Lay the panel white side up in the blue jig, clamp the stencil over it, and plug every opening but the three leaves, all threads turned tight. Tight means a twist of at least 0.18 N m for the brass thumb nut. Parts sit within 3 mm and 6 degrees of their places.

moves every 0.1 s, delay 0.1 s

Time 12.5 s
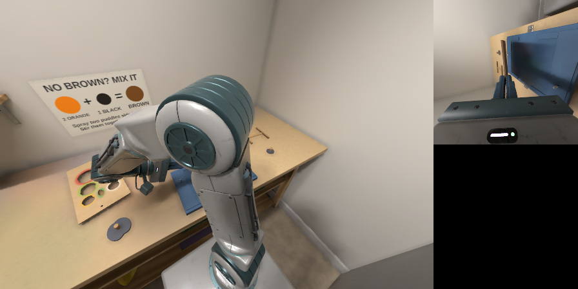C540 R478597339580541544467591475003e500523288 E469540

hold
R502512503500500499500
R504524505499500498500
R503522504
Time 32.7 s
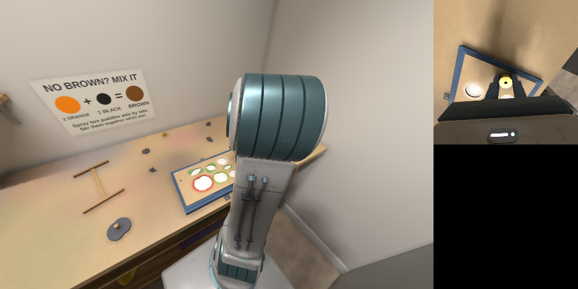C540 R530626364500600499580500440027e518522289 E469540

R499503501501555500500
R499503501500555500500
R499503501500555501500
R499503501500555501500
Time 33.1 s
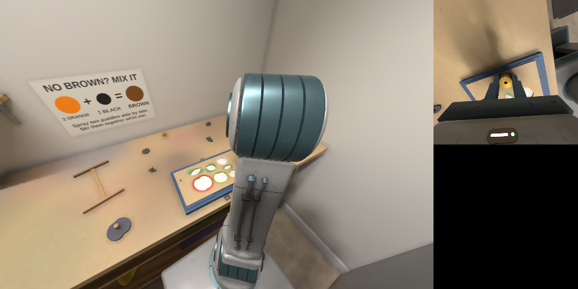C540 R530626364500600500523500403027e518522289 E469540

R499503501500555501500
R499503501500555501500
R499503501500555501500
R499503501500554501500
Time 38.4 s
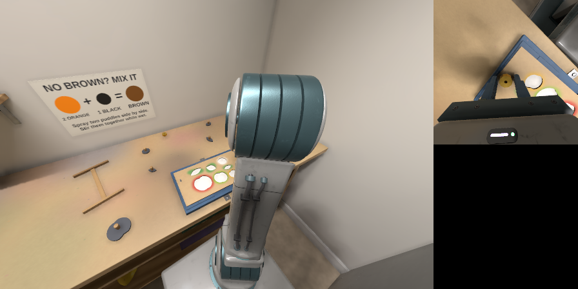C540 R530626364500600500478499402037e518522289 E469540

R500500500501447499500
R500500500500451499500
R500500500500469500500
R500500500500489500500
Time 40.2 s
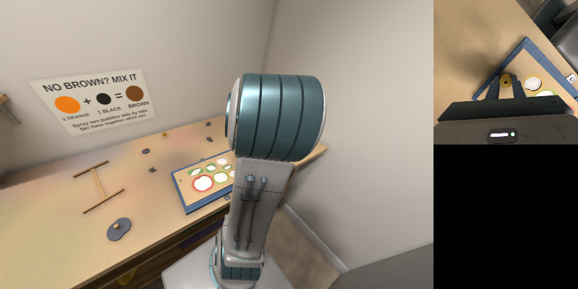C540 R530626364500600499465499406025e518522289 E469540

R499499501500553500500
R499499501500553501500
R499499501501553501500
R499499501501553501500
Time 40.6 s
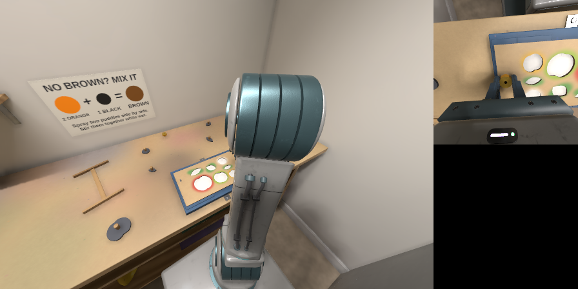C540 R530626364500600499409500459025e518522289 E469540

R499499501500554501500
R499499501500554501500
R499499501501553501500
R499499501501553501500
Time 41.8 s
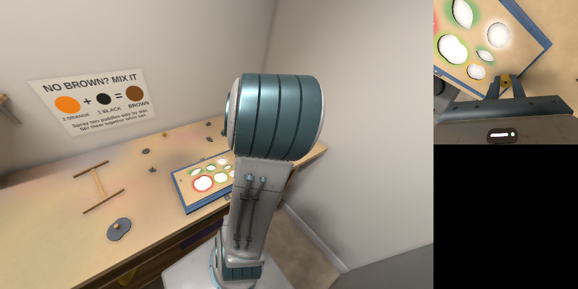C540 R530626364500600499537501593025e517522289 E469540

R499499501501553500500
R499499501501553501500
R499499501501550501511
R499499501501532500500
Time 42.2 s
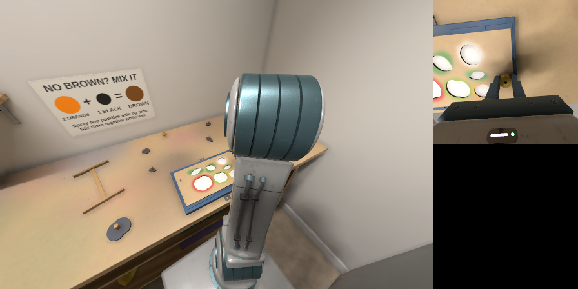C540 R530626364500600499592500539025e517522289 E469540

hold
hold
hold
hold
R500500500500478500500
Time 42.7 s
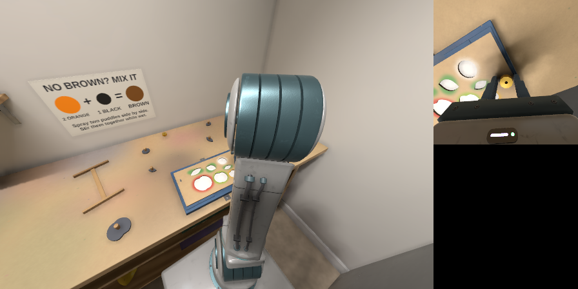C540 R530626364500600500599500512036e517522289 E469540

R500500500500455500500
R500500500500446500500
R500500500500446499500
R500500500500445499500
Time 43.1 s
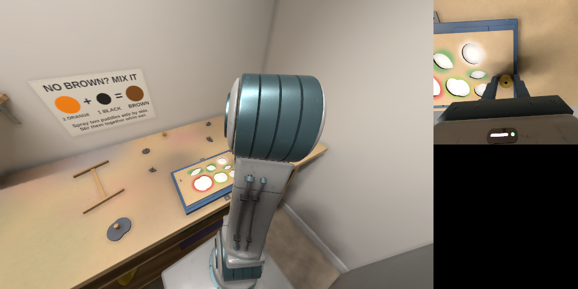C540 R530626364500600500580500560036e517522289 E469540

R500500500500445500500
R500500500500446500500
R500500500500446500500
R500499500500445499500
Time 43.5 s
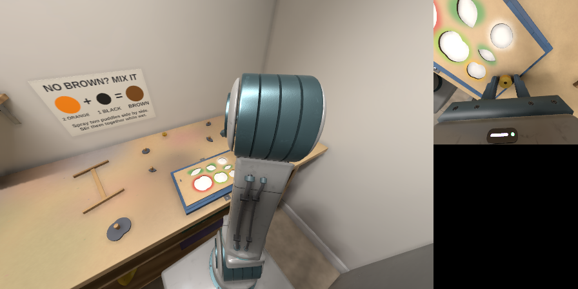C540 R530626364500600500511500599036e517522289 E469540

R501499500500445499500
R500500500500446500500
R500500500500446500500
R500500500500445499500
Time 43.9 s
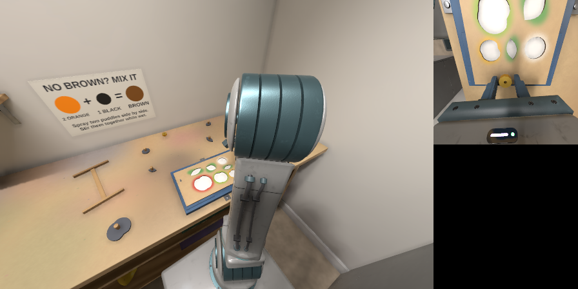C540 R530626364500600500436500577036e518522289 E469540

R500500500500445499500
R500500500500446500500
R500500500500446500500
R500500500500445499500
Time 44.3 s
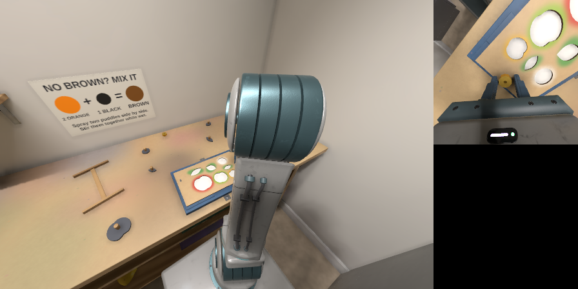C540 R530626364500600500400500506036e518522289 E469540

R500500500500445499500
R500500500500446500500
R500500500500446500500
R500500500500445499500
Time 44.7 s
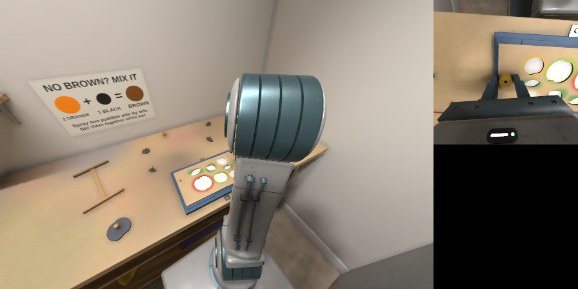C540 R530626364500600500427500432036e518522289 E469540

R500500500500445499500
R500500500500446500500
R500500500500446500500
R500500500500445500500
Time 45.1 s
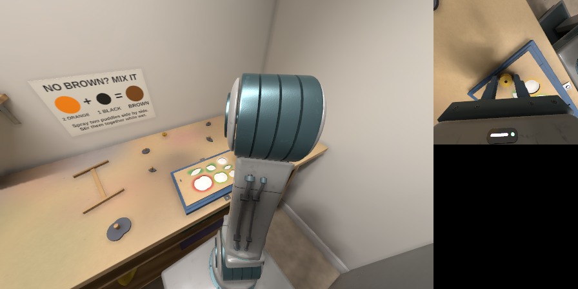C540 R530626364500600500499500400036e518522289 E469540

R500500500500445500500
R500500500501446500500
R500500500501450499500
R500499500500468499500
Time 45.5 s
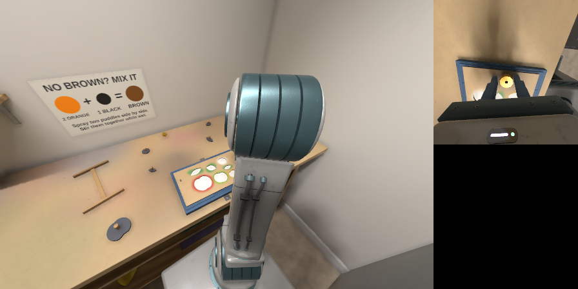C540 R530626364499600500572500431036e518522289 E469540

R500500500500488500500
hold
R501500500500500500464
hold
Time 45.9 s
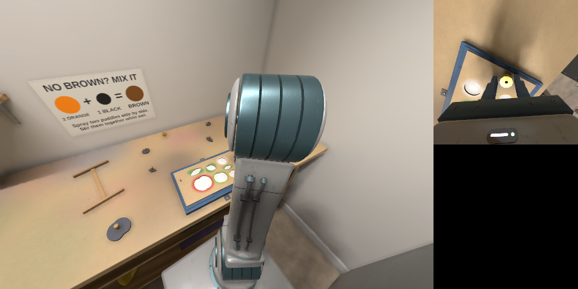C540 R530626364500600500589500454036e518522289 E469540

R500500500
hold
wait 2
R499500501500523500500
R499500501500545501500
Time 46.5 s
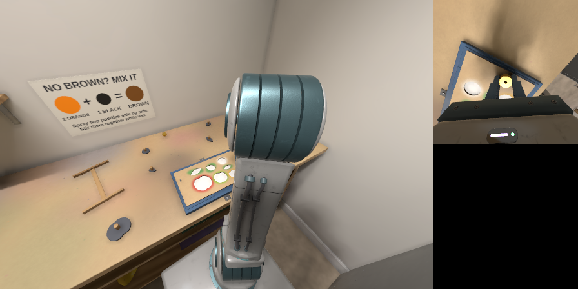C540 R530626364500600500589500454025e518522289 E469540

R499500501500554501500
R499500501500555501500
R499500501500556501500
R499500501500556501500
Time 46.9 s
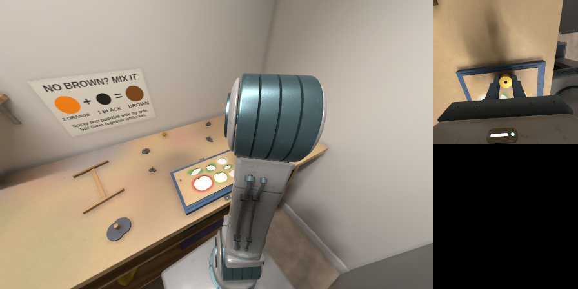C540 R530626364500600500536500407025e517522289 E469540

R499500501500555501500
R499500501500555501500
R499500501501555501500
R499500501501555501500
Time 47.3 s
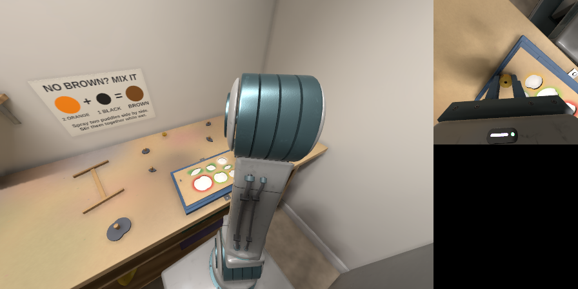C540 R530626364501600499457500410025e517522289 E469540

R499500501501556501500
R499499501501556501500
R499499501501555501500
R499499501501555501500
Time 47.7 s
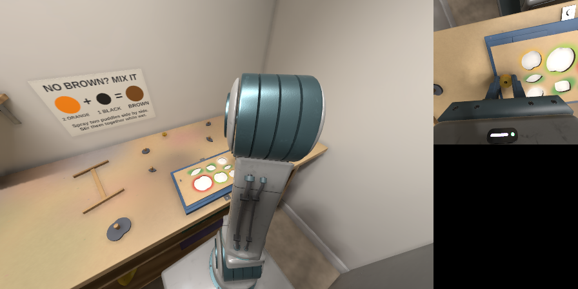C540 R530626364501600499405500469025e517522289 E469540

R499499501501555501500
R499499501501556501500
R499499501501556501500
R499499501501555501500
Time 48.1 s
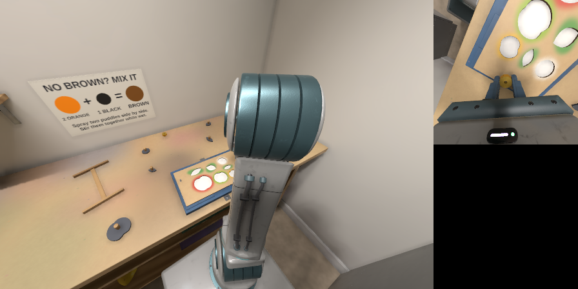C540 R530626364501600499412501548025e517522289 E469540

R499499501501555501500
R499499501501555501500
R499499501501556501500
R499499501501556501500
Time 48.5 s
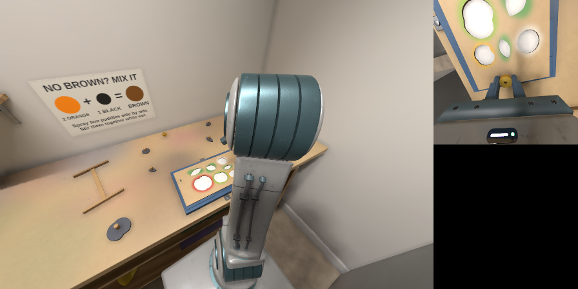C540 R530626364501600499474501596025e517522289 E469540

R499499501501555501500
R499499501501555500500
R499499501501555500500
R499499501501556500500
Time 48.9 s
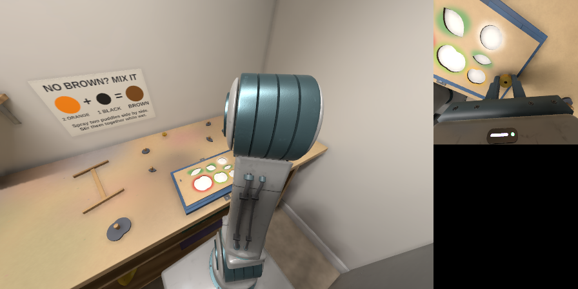C540 R530626364500600499552501585025e517522290 E469540

R499499501501556500500
R499499501501552500511
R499499501501532500500
R500499500501512500500
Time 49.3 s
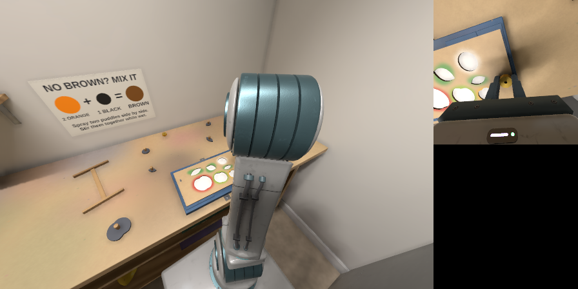C540 R530626364500600499597500522030e517522289 E469540

hold
R500500500
hold
hold
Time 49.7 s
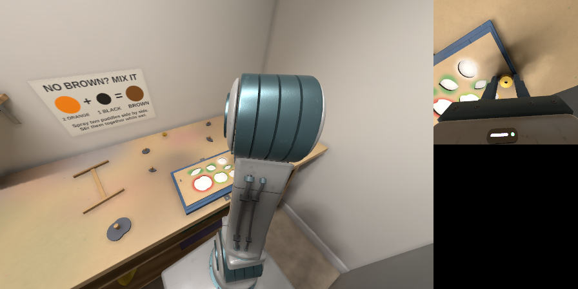C540 R530626364500600500599500512036e517522289 E469540

hold
R500500500500478500500
R500500500500456500500
R500500500500447499500
R500500500500446499500
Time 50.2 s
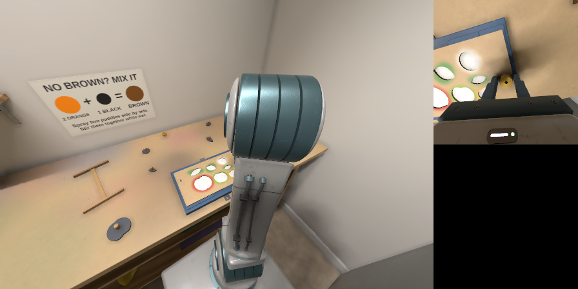C540 R530626364500600500594500533036e517522289 E469540

R500500500500446500500
R501500500500447500500
R500500500500447500500
R500500500500446500500
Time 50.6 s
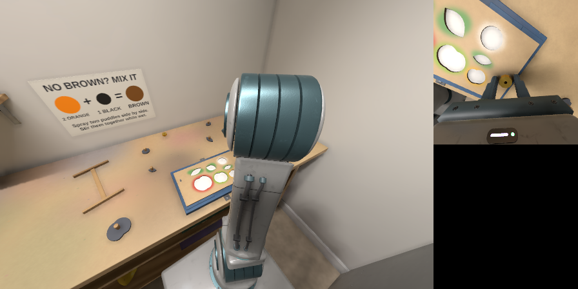C540 R530626364500600500533500594036e517522289 E469540

R500500500500446499500
R500500500500446499500
R500499500500446500500
R500500500500447500500
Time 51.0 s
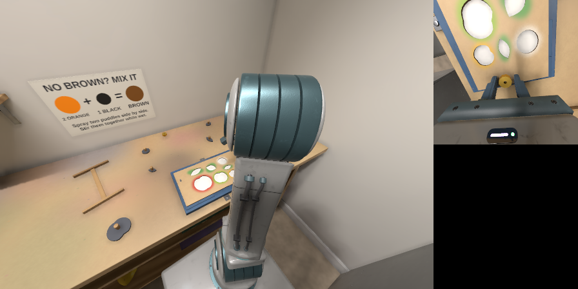C540 R530626364500600500464500593036e517522289 E469540

R500500500500447500500
R500500500500446499500
R500500500500446499500
R500500500500446500500
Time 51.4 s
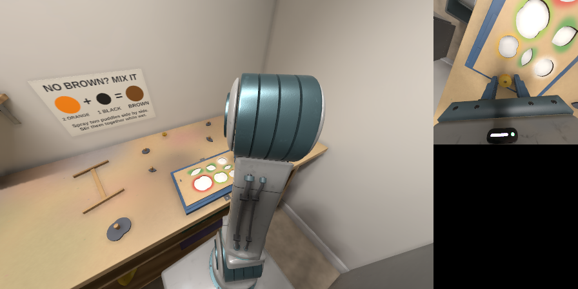C540 R530626364500600500408500540036e517522289 E469540

R500500500500446500500
R500500500500446500500
R500500500500447499500
R501500500500447499500
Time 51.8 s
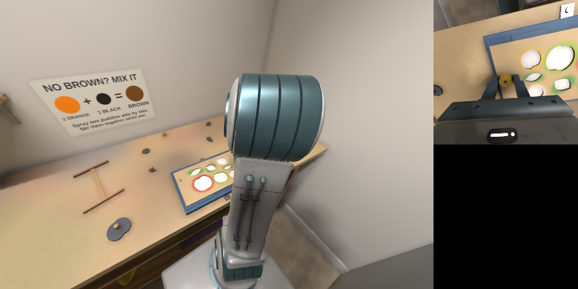C540 R530626364500600500412500452036e517522289 E469540

R500500500500446500500
R500500500500446500500
R500500500501446500500
R500500500501447500500
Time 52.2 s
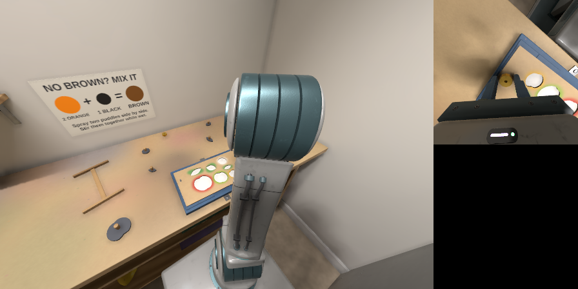C540 R530626364500600500473500404036e517522289 E469540

R500499500500447499500
R500500500500446499500
R500500500500446500500
R500500500500450500500
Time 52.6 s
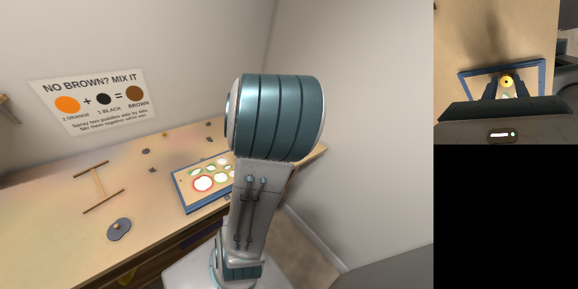C540 R530626364500600500550500413036e517522289 E469540

R500500500500468499500
hold
hold
R500500500500500501464
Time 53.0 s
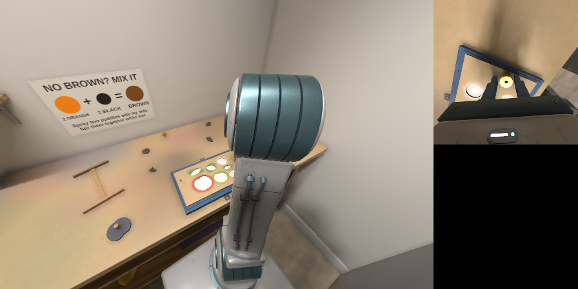C540 R530626364500600500584499447036e517522289 E469540

hold
hold
hold
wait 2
R499500501500523500500
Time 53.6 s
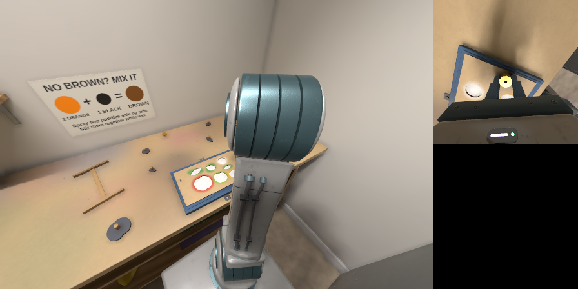C540 R530626364500600500585500447025e517522289 E469540

R499500501500545500500
R499500501500553500500
R500500501500554500500
R500500501500554500500
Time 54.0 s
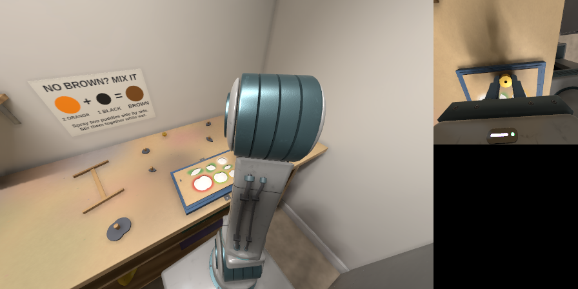C540 R530626364500600500538500408025e517522289 E469540

R500500501500554501500
R499500501500555501500
R499499501500555501500
R499499501500554501500
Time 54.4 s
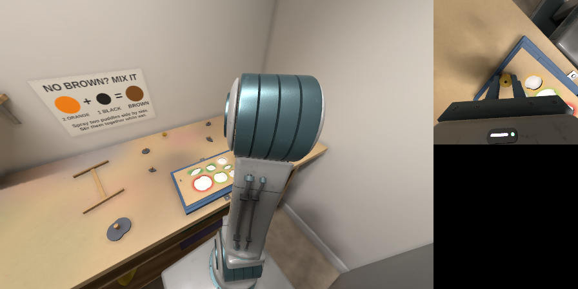C540 R530626364500600500460500408025e517522289 E469540

R499499501500554501500
R499499501500555501500
R499499501500555501500
R499499501500554501500
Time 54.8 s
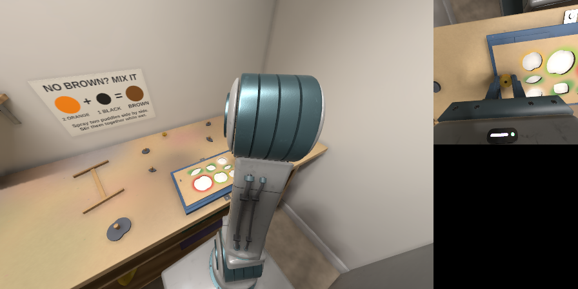C540 R530626364501600500407500464025e517522289 E469540

R499499501501554501500
R499499501501555501500
R499499501501555501500
R499499501501554501500
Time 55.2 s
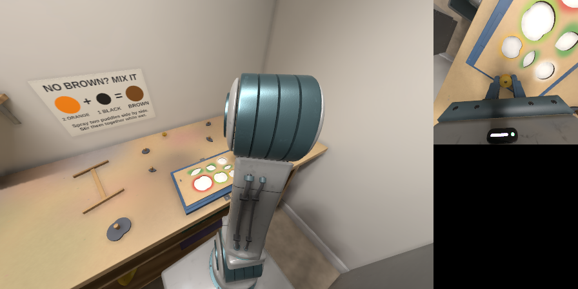C540 R530626364501600499409501542025e517522289 E469540

R499499501501554501500
R499499501501555501500
R499499501501555501500
R499499501501555501500
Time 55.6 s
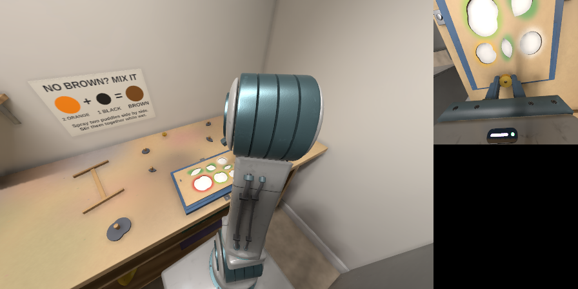C540 R530626364501600499467501594025e517522289 E469540

R499499501501554501500
R499499501501554501500
R499499501501555501500
R499499501501555501500
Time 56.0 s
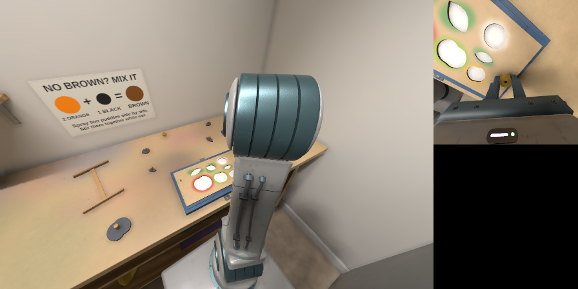C540 R530626364500600499535501594025e517522290 E469540

R499499501501554500500
R499499501501554500500
R499499501501551500511
R499499501501532500500
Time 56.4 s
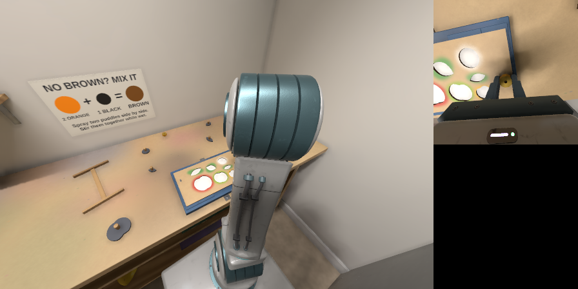C540 R530626364500600499595500531025e517522289 E469540

R499499501501512500500
hold
hold
hold
R501500500500478500500
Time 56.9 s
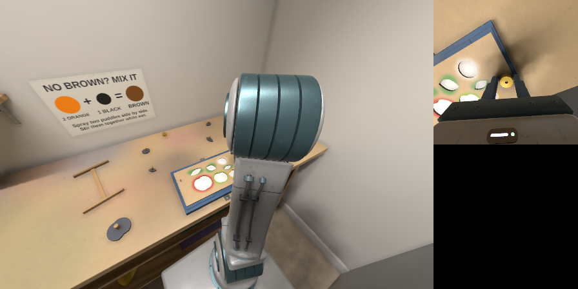C540 R530626364500600500599500512036e517522289 E469540

R501500500500456500500
R500500500500447500500
R500500500500446499500
R500500500500446499500
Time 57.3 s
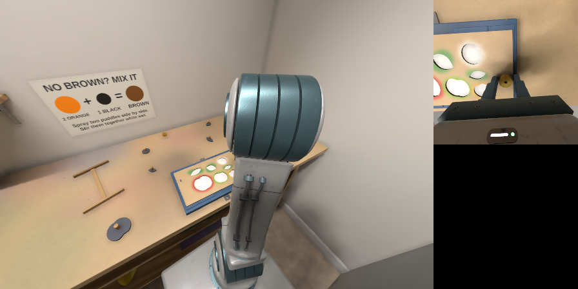C540 R530626364500600500586500551036e517522289 E469540

R500500500500446500500
R500500500500446500500
R500500500500446500500
R500500500500446499500
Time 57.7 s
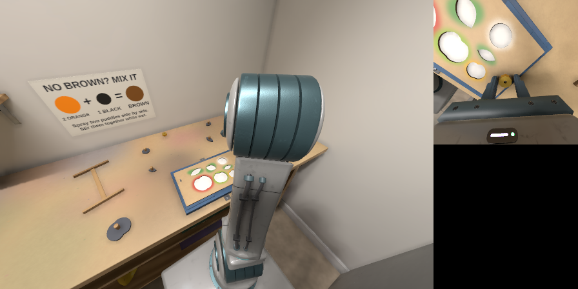C540 R530626364500600500513500599036e517522289 E469540

R500500500500446499500
R500500500500446500500
R500500500500446500500
R500500500500446500500
